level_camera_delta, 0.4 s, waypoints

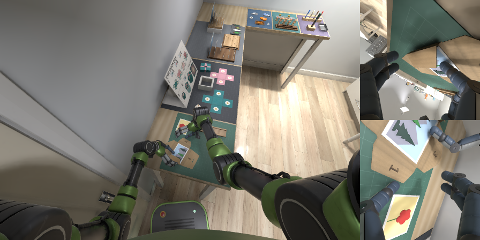R 14 910 452, -66 73 -18, -71 -68 -19, 72, tips 0 -45 145, 12 44 147, -12 44 147. L -40 921 313, 66 72 -21, -11 37 92, 71, tips 0 43 145, 12 -44 147, -12 -44 147. Base. Camera 956, 0 85 53, 100 0 0

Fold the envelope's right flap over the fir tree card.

R496502495500500500504t500496500i500501500m500501500 L500506496497500500504t500504501i500500500m500500500
